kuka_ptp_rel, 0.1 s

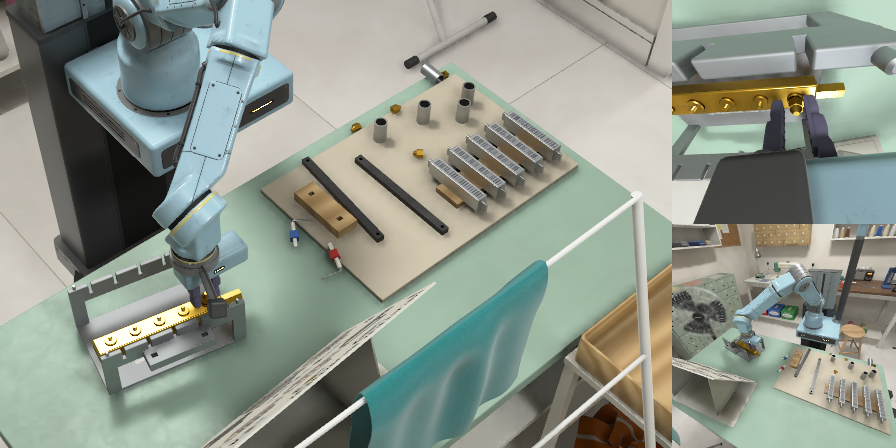R joints 2 48 -44 93 21 64 108, 543 -269 50, 0 0 -100, 8 100 0, 20. Torso joints 518. Camera 1408 -803 1369, -48 45 -75, 66 75 3

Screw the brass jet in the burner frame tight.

PTP_REL {A1 1.97, A2 -0.86, A3 3.46, A4 -0.54, A5 -2.72, A6 -1.05, A7 -9.47}
